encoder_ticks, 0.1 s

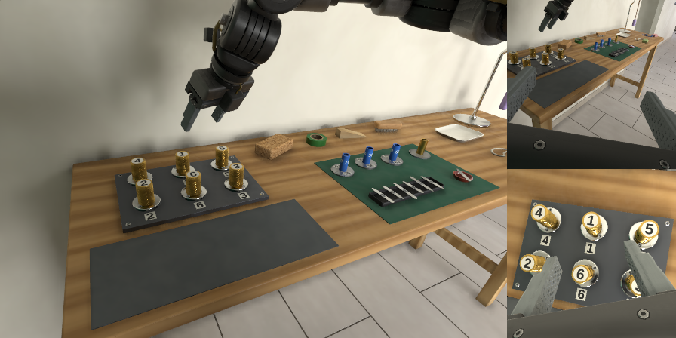R joints 108 58 -108 87 -66 -17 -41, 643 -529 167, 51 -22 -83, -39 -92 0, 67. L joints 61 36 -48 89 -54 43 -134, 546 80 242, -17 -98 -7, -98 18 -12, 110. Torso joints 672. Camera 369 -23 394, 26 -82 -51, -94 -34 6
3275,2712,820,3041,1296,1858,1584,67,2747,2456,1498,3056,1436,2536,523,110,672

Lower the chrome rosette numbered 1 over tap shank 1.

3281,2713,822,3046,1285,1861,1589,67,2747,2456,1499,3057,1437,2535,523,110,672
